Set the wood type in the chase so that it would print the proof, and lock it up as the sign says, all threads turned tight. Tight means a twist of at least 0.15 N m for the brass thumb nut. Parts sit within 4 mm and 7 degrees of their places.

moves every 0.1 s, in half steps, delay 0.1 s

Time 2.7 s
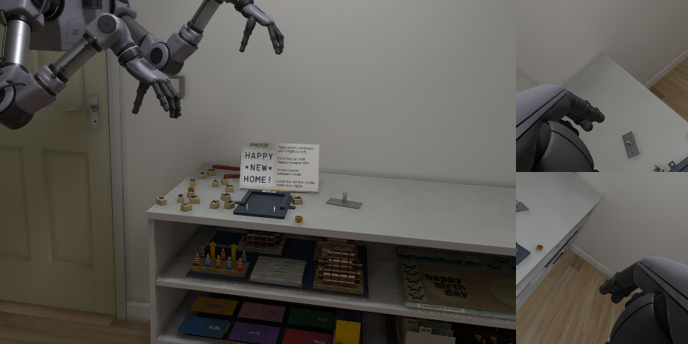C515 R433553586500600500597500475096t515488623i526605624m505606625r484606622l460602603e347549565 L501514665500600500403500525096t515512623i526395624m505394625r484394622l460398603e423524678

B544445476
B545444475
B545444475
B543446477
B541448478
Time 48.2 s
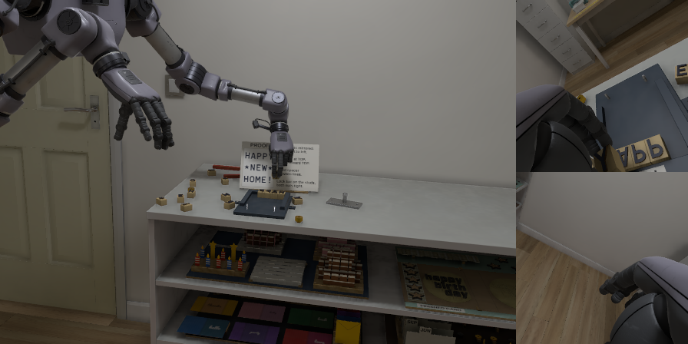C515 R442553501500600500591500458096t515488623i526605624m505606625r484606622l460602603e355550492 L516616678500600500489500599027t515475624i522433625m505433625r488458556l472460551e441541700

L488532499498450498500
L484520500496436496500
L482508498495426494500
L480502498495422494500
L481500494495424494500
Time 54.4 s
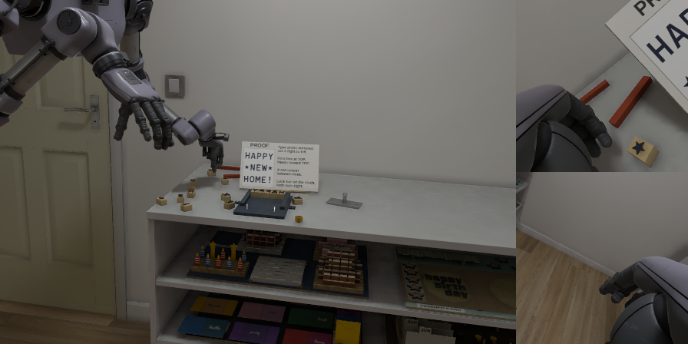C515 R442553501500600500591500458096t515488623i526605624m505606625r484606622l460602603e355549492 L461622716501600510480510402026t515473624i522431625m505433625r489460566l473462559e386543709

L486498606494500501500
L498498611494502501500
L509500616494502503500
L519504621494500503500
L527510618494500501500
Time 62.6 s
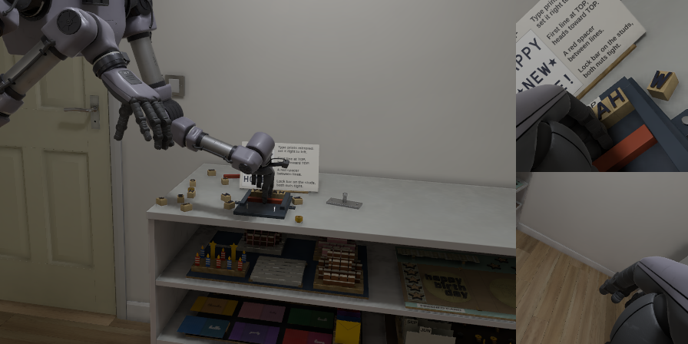C515 R442553501500600500591500458096t515488623i526605624m505606625r484606622l460602603e355549492 L508632658498600505484504401023t514472624i522433625m505434625r488457556l472460551e427566647

L496488486549502489500t500503500i500498500m500498500r500503506l500501504
L499494492541502491500t500506500i500495500m500494500r500503507l500501504
L500500500530502495500t501509500i501492500m500491500r500501506l500501505
L501502512516500496500t501508500i501493500m500492500
L502502522l500501503
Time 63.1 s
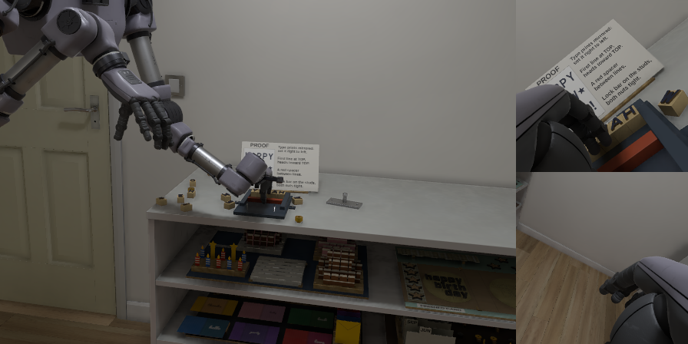C515 R442553501500600500591500458096t515488623i526605624m505606625r484606622l460602603e355550492 L508630657507591541483542411035t515478624i523428625m505428625r489460564l473461556e428565637

L503502530r500500501
L504502536t500503500
L504500538t500503501l500500501
L504500534
L503502528
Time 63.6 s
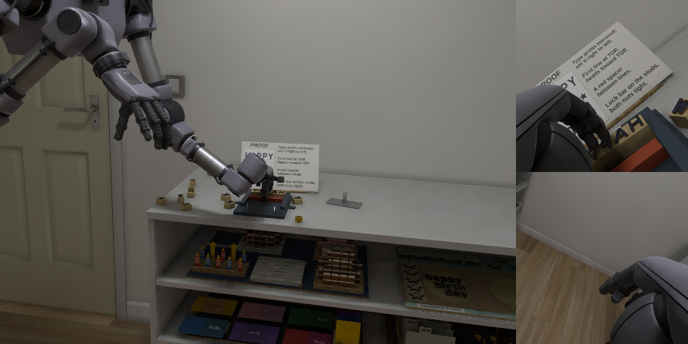C515 R442553501500600500591500458096t515488623i526605624m505606625r484606622l460602603e355549492 L509630664508590543484544411044t515483624i523424625m505424625r489460566l473462559e429565641

L502502518t499501500
L501502512
hold
hold
hold
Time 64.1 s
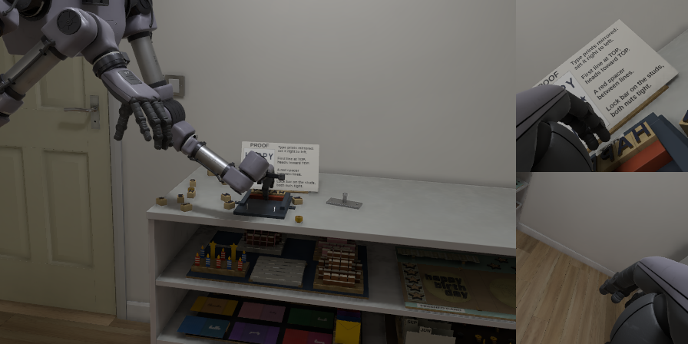C515 R442553501500600500591500458096t515488623i526605624m505606625r484606622l460602603e355549492 L510630669508590543484543411045t515484624i523424625m505424625r489460566l473462560e429565644

L498496498
L498490496t500500501
L500482496t500499500
L498474500t500498500i500501500m500502500
L489472507496498502500t501496499m500501500
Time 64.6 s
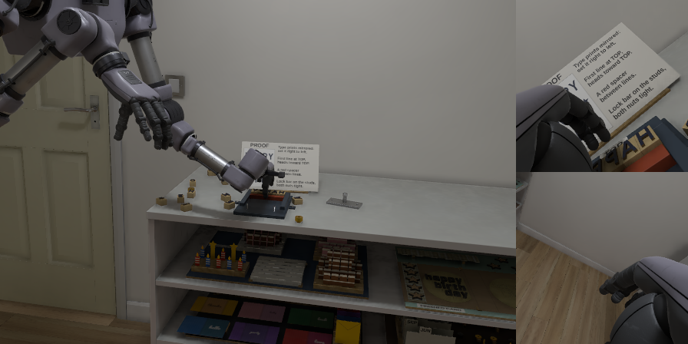C515 R442553501500600500591500458096t515488623i526605624m505606625r484606622l460602603e355549492 L510627668508590543484543411044t515483625i523424625m505424625r489460566l473462560e428566644

L476474517492494503500t501492499i500503500m500503500r500500499l500500499
L455482533484488502500t500499500i500499500m500500501r500500501l500501500
L435492551476484503500t500496500i500502500m500503500r500499500l500500499
L421500571470478503500t500502500i500500501m500501500r500500501l500500501
L415500584464474502500t500502500i500501500m500500499
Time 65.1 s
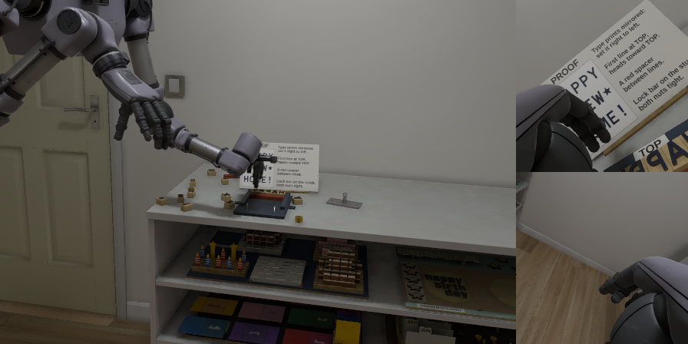C515 R442553501500600500591500458096t515488623i526605624m505606625r484606622l460602603e355549492 L498622676503595530492530405036t515478624i523426625m505427626r489460566l473463559e418568653

L420498591464474500500m500499500
L424498599464476500500
L435500606464476498500
L441502607463476496500
L449508602465476496500
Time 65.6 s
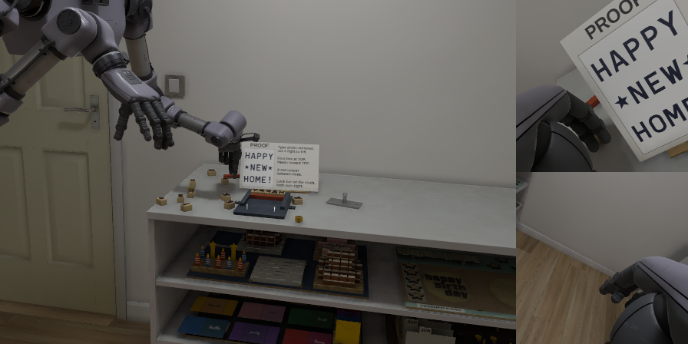C515 R442553501500600500591500458096t515488623i526605624m505606625r484606622l460602603e355549492 L478623700501600498514497401039t515480624i523426625m505426625r489460566l473463560e404558691

L460516591472478497500
L477520565479484496500
L487520544486490498500
L492512521
L497504508
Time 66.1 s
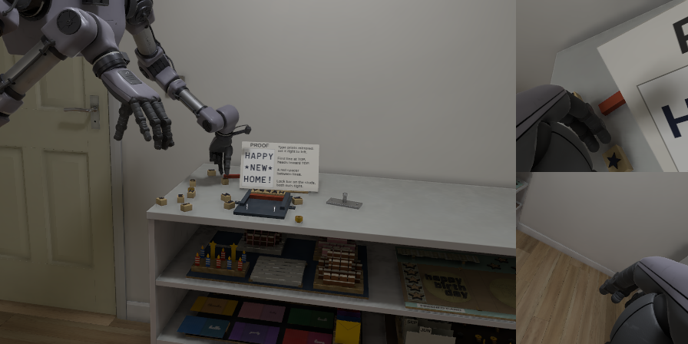C515 R442553501500600500591500458096t515488623i526605624m505606625r484606622l460602603e355549492 L471627717506597478527477407039t515480624i523426625m505426625r489460566l473463560e405532719

hold
hold
L502504500
L500508500
L500516500502502500500
L500522500
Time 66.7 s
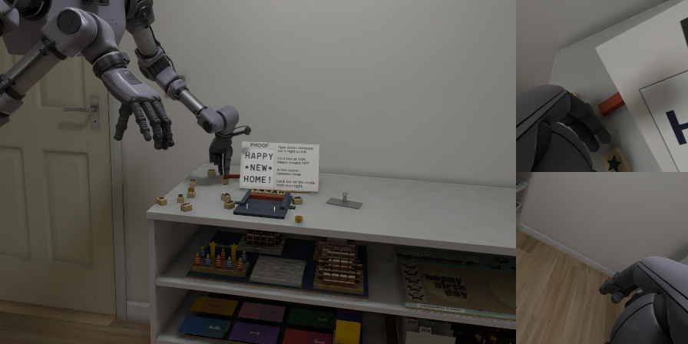C515 R442553501500600500591500458096t515488623i526605624m505606625r484606622l460602603e355549492 L471628717506597478527477407039t515480624i523426625m505426625r489460566l473463560e405533719

L500526498
L500526500t500498500i500501500m500502500
L500520500t500495500i500504500m500505500
L498512500m500505500
L500504500t500496500i500504500m500505500
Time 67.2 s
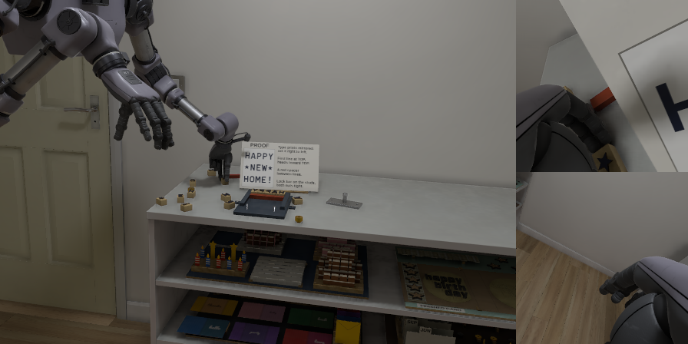C515 R442553501500600500591500458096t515488623i526605624m505606625r484606622l460602603e355550492 L471634717506598479526478406035t515478624i523428625m505428625r489460566l473463560e404540713

Lt500496500i500504500m500505500
Lt500501500i500504500m500501500
Lt500497499i500500499m500501499r500500499l500500499
Lt500492498i500501499m500503498r500500497l500500498
L500494500t501490498m500504499l500500497
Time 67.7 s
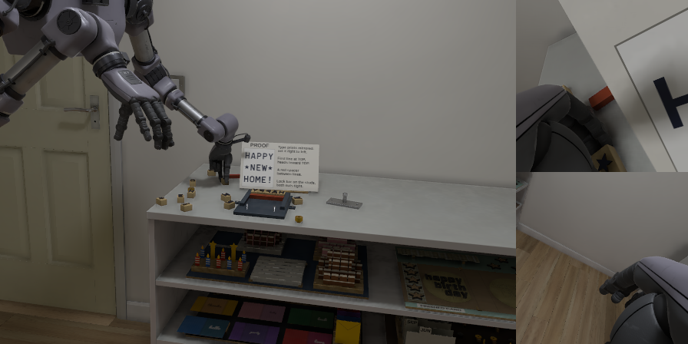C515 R442553501500600500591500458096t515488623i526605624m505606625r484606622l460602603e355549492 L471634717506598479526478406030t515477624i522432625m505432626r489460566l473462560e403541713

L500486500i500503500m500504499r500500497
L500470502t501493499r500500497l500500498
L500458502i500504499m500505498r500500497l500500498
L500452502r500500497l500500498
L500454500
